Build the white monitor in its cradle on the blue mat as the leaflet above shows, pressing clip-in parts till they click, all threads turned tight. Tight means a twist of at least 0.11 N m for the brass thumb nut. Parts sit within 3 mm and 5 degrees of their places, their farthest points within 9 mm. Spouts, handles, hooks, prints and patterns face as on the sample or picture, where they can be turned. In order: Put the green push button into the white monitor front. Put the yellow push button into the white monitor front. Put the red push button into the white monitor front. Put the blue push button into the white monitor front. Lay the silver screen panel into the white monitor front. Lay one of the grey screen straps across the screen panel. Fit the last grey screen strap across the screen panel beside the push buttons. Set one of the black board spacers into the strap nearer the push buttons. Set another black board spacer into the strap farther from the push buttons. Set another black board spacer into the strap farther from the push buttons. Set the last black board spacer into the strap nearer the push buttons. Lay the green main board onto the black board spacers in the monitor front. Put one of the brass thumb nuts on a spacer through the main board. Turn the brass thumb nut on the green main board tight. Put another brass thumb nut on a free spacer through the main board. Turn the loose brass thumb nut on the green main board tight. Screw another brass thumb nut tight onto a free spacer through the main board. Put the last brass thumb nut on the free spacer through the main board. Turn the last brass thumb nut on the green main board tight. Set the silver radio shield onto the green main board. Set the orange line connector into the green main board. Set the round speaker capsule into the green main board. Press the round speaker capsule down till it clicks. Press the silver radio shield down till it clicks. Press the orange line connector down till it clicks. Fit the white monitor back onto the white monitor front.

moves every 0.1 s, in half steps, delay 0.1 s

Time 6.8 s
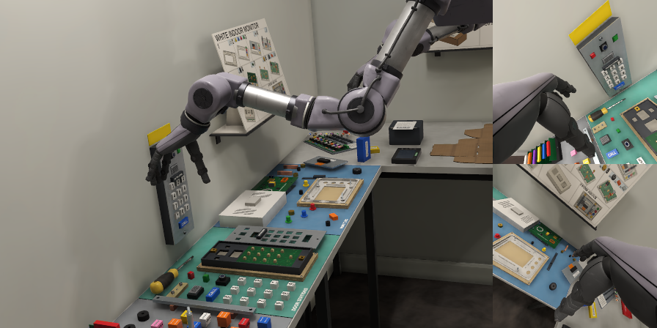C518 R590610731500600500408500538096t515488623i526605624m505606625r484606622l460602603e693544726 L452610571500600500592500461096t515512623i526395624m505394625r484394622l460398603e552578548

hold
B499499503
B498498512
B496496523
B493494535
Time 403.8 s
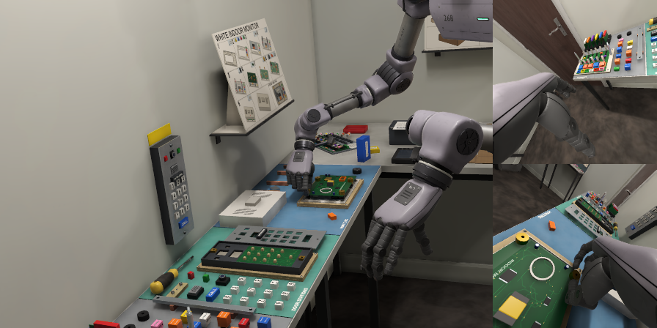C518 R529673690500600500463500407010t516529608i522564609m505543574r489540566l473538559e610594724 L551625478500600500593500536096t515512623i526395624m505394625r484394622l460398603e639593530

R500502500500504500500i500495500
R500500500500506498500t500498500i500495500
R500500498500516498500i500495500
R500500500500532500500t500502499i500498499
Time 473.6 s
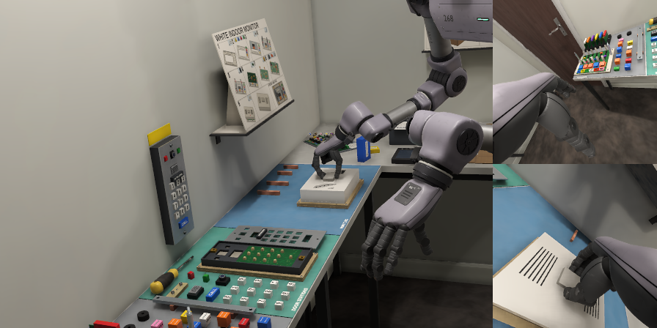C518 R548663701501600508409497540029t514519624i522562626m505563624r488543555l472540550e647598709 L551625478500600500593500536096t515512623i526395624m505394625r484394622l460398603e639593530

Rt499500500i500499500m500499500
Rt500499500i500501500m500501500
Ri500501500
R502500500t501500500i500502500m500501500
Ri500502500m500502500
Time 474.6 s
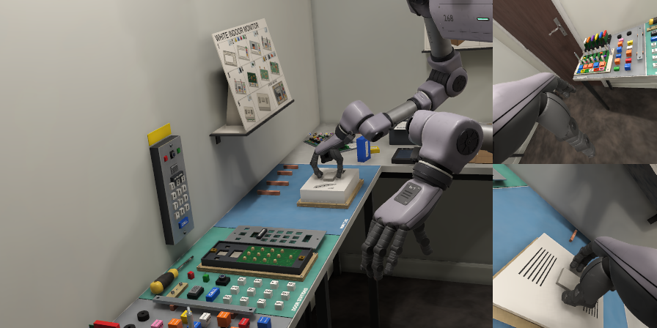C518 R548661701501600508409497541054t515510624i523580625m505578625r489540561l473538555e648598710 L551625478500600500593500536096t515512623i526395624m505394625r484394622l460398603e639593530

R519446492t500499500r500500504l500500503
R531446486t500502500
R538452483t500503500l500500501
R533464486
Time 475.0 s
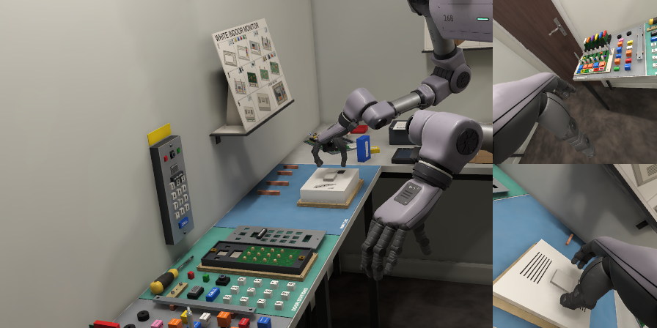C518 R553650699501600508409497541060t515508624i524584625m505583625r489540565l473538559e655595710 L551625478500600500593500536096t515512623i526395624m505394625r484394622l460398603e639593530

R521476489
R509488495
hold
hold
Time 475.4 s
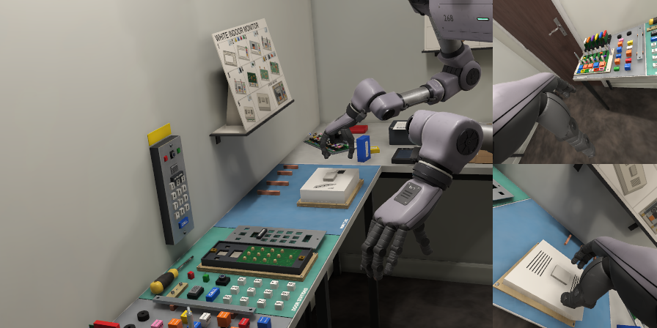C518 R557645697501600508409497541058t515510624i524584625m505583625r489540566l473538559e658595708 L551625478500600500593500536096t515512623i526395624m505394625r484394622l460398603e639593530

hold
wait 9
R502500500
hold
hold
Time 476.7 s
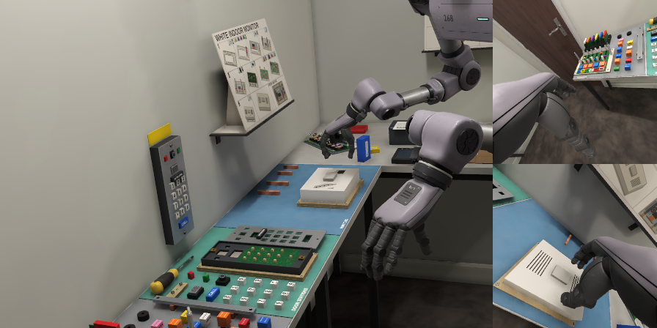C518 R558646697501600508409497541058t515510624i524584625m505583625r489540566l473538559e658595708 L551625478500600500593500536096t515512623i526395624m505394625r484394622l460398603e639593530

done
